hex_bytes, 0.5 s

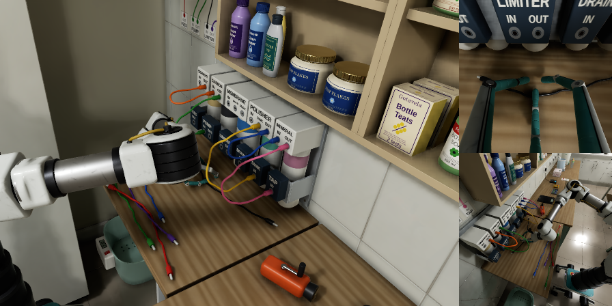R -9 753 1014, 64 64 42, 21 38 -90, 26, tips 0 -22 199, 18 10 199, -14 8 198. Base. Camera 780, 4 54 84, 100 -8 0

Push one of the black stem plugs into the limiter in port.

64A98454E800800800CE28008008008008008007CB82080B800800800
